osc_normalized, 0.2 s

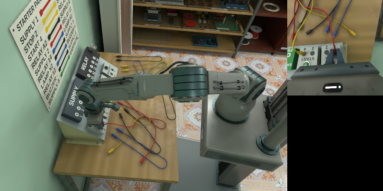R 601 193 882, -8 -2 -100, -15 99 -1, 10. Base. Camera 366 653 1692, 9 -63 -77, -98 -20 6

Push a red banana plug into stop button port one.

[0.020, 0.003, -0.022, -0.001, -0.007, -0.012, 1.00, 0.000, 0.000, 0.000]
